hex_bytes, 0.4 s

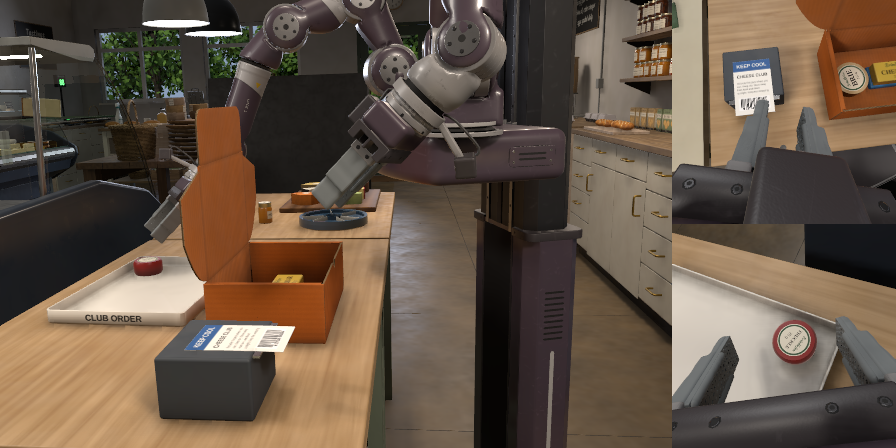R -377 258 1226, -65 70 -29, -40 1 92, 94. L -7 113 716, -68 71 17, 36 12 92, 30. Base. Camera 351, -1 21 98, 100 3 0

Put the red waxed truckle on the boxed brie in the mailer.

7B280C8FA7FD7AE7F63BE7FF7FF800800800800ADC800800800
